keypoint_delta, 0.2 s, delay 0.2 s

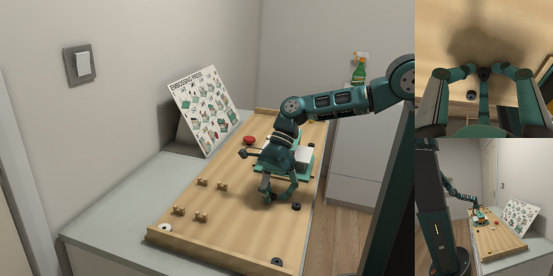R 182 498 696, 0 100 0, 69 0 72, 36, tips 0 -26 152, 22 13 152, -23 13 152. Base. Camera 528, 0 42 91, 100 1 0

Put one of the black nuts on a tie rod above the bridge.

R500501500508499509492499492t500507500i494497500m505497500 B500500500
